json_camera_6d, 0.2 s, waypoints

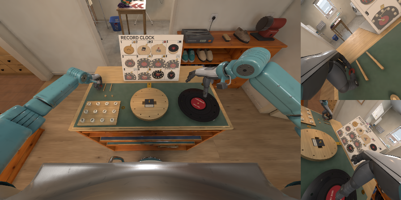R 230 -65 504, 0 57 82, -51 -71 49, 96, tips 15 -12 123, 21 106 124, 4 106 125. L -359 -97 727, 0 58 82, 6 82 -57, 9, tips 17 -29 107, 18 -64 108, 6 -44 65. Base. Head 0 55. Camera 552, 0 -57 -82
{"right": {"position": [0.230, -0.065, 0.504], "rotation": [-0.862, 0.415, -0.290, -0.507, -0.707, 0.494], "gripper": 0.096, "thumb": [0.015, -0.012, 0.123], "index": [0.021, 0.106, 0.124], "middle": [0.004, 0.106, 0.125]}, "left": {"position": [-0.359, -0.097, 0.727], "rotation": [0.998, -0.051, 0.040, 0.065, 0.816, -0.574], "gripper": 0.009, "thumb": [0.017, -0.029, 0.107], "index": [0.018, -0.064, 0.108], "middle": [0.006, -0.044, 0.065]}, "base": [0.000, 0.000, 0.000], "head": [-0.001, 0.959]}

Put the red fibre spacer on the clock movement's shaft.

{"right": {"position": [0.230, -0.065, 0.504], "rotation": [-0.865, 0.412, -0.286, -0.501, -0.711, 0.494], "gripper": 0.096, "thumb": [0.015, -0.012, 0.123], "index": [0.021, 0.106, 0.124], "middle": [0.004, 0.106, 0.125]}, "left": {"position": [-0.357, -0.112, 0.704], "rotation": [0.998, -0.055, 0.040, 0.068, 0.819, -0.569], "gripper": 0.007, "thumb": [0.017, -0.030, 0.106], "index": [0.019, -0.060, 0.106], "middle": [0.006, -0.044, 0.066]}, "base": [0.000, -0.001, 0.000], "head": [-0.004, 0.960]}
